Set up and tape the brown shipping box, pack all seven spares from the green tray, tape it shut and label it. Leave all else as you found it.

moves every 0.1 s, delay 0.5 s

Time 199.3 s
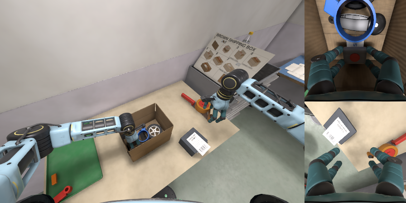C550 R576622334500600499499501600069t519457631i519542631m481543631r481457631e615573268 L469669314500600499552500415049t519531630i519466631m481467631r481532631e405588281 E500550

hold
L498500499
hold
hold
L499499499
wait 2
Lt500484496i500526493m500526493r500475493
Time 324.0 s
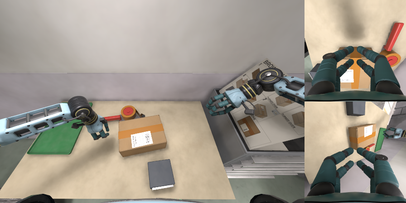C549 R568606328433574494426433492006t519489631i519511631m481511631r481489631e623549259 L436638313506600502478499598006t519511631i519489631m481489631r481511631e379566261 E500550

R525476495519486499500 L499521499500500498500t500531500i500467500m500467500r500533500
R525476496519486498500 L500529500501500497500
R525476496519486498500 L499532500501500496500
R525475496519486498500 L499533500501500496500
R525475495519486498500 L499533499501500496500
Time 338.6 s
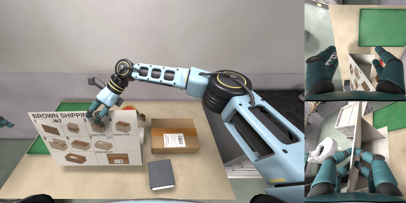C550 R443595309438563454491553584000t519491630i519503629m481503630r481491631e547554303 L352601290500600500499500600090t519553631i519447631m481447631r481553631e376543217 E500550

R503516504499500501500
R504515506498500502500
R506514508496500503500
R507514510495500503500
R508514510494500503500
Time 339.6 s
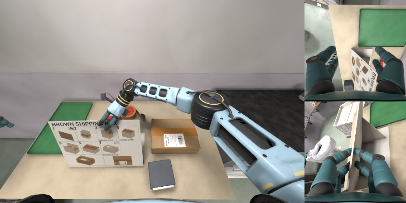C550 R444618314437560450488556582000t519491630i519503629m481503630r481491631e541569299 L352601290500600500499500600090t519553631i519447631m481447631r481553631e376543217 E500550

hold
hold
R502499499
hold
hold
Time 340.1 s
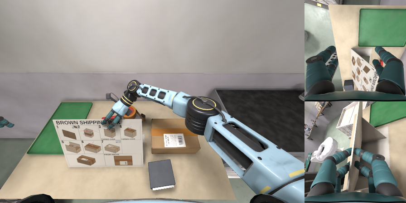C550 R445621317436555447487560579000t519491630i519503629m481503630r481491631e537572297 L352601290501600500499500600090t519553631i519447631m481447631r481553631e376543217 E500550

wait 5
Rt500518490i500476484m500471478r500532477
Rt500505497i500493496m500491495r500510495
Rt500498500i500502500m500502500r500498500
Rt500496500i500504500m500505500r500496500
Rt500495500i500507500m500507500r500494500
Rt500481500i500523501m500525500r500482499
R501499498t500473501i500531502m500532501r500474500
Rt500480501m500526501r500479500
hold
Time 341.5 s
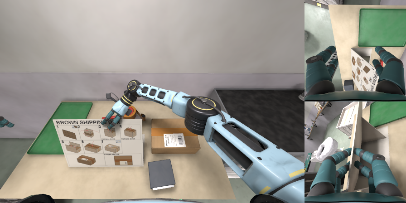C550 R445621317436556447487560579000t519489630i519504629m481504630r481489631e537572297 L352601290501600500499500600090t519553631i519447631m481447631r481553631e376543217 E500550

hold
hold
hold
R502497499501500500500
R505489504503500500500
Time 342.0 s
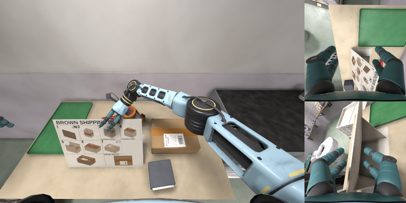C550 R445621317436556447487560579051t519464631i519531631m481532631r481467631e537572297 L352601290501600500500500600090t519553631i519447631m481447631r481553631e376543217 E500550

R508480511505500500500
R510470517507500500500
R511464521510500500500
R512458525513500500500
R518455524514500500500
R536458509510500501500
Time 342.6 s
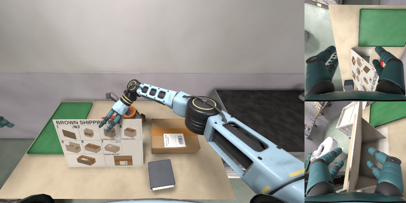C550 R445621318436556448487559580059t519463631i519538631m481538631r481462631e538571298 L352601290501600500499500600090t519553631i519447631m481447631r481553631e376543217 E500550

R555464493
R569468481e582482502
R569472478500499500500e573483495
R548481483
R524491490
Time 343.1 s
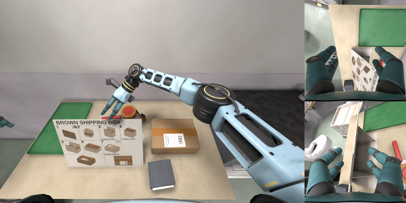C550 R450606328436564458487546588059t519463631i519538631m481538631r481462631e544561301 L352601290501600500500500600090t519553631i519447631m481447631r481553631e376543217 E500550

hold
hold
hold
hold
L503498498
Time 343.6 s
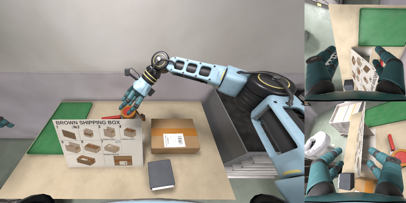C550 R473592324435566462488540591059t519462631i519538631m481538631r481462631e573553302 L351601290500600500500500600090t519553631i519447631m481447631r481553631e375543217 E500550

hold
R503500499
R503500499
hold
hold
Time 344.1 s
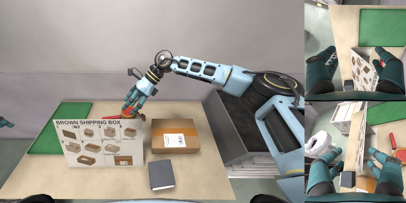C550 R476592323436566460487542590059t519462631i519538631m481538631r481462631e576553302 L352601290501600500500500600090t519553631i519447631m481447631r481553631e376543217 E500550

hold
hold
hold
hold
hold
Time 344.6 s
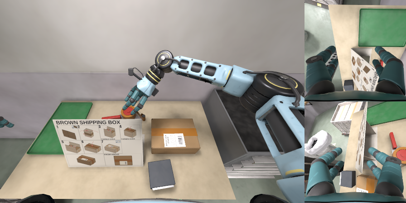C550 R476592323436565460487542590059t519462631i519538631m481538631r481462631e576553302 L351601290501600500499500600090t519553631i519447631m481447631r481553631e375543217 E500550

hold
hold
hold
hold
hold
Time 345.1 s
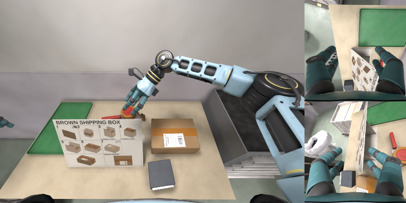C550 R476592323436565460487542590059t519462631i519538631m481538631r481462631e576553302 L351601290501600500499500600090t519553631i519447631m481447631r481553631e375543217 E500550

hold
hold
hold
hold
hold
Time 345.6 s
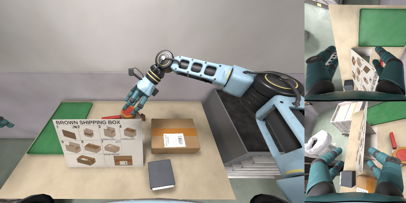C550 R476592323436565460487542590059t519462631i519538631m481538631r481462631e576553302 L352601290501600500500500600090t519553631i519447631m481447631r481553631e375543217 E500550

done
